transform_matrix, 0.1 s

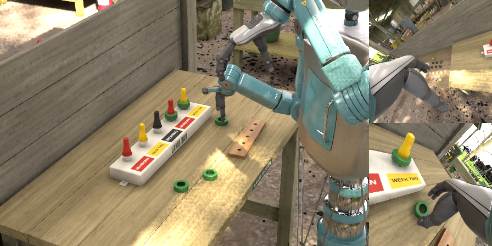R 299 -437 46, 0 -1 -100, -20 -98 1, 66, tips 15 6 124, 24 87 125, 7 87 125. L 458 250 530, 0 0 -100, -100 0 0, 96, tips 15 12 123, 21 -106 124, 4 -106 125. Base. Camera 885 1430 1087, -20 -85 -48, -97 24 -2
right matrix: 0.980 -0.201 0.002 0.299 -0.201 -0.980 -0.006 -0.437 0.003 0.006 -1.000 0.046; gripper: 0.066; thumb: 0.015 0.006 0.124; index: 0.024 0.087 0.125; middle: 0.007 0.087 0.125
left matrix: 0.000 -1.000 0.001 0.458 -1.000 0.000 -0.003 0.250 0.003 -0.001 -1.000 0.530; gripper: 0.096; thumb: 0.015 0.012 0.123; index: 0.021 -0.106 0.124; middle: 0.004 -0.106 0.125
base: 0.000 0.000 0.000

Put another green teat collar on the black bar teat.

right matrix: 0.980 -0.201 0.001 0.299 -0.201 -0.979 -0.005 -0.437 0.002 0.005 -1.000 0.032; gripper: 0.044; thumb: 0.015 0.018 0.124; index: 0.024 0.075 0.125; middle: 0.007 0.075 0.125
